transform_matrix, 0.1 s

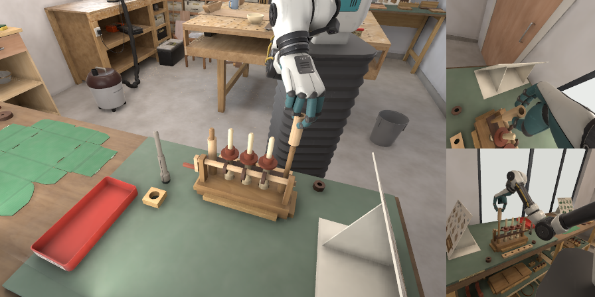R 578 -257 312, 0 0 -100, 96 27 0, 20, tips 15 28 124, 24 63 125, 6 63 125, -10 42 60, -21 40 54. Base. Camera 1037 -431 607, -76 0 -65, -1 100 1
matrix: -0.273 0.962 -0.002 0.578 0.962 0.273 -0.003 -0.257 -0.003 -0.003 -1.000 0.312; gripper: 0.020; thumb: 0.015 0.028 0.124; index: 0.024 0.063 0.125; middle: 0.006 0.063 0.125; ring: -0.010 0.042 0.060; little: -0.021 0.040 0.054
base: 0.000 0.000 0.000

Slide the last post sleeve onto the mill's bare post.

matrix: -0.273 0.962 -0.001 0.578 0.962 0.273 -0.003 -0.257 -0.003 -0.002 -1.000 0.312; gripper: 0.004; thumb: 0.016 0.036 0.122; index: 0.023 0.059 0.124; middle: 0.006 0.060 0.124
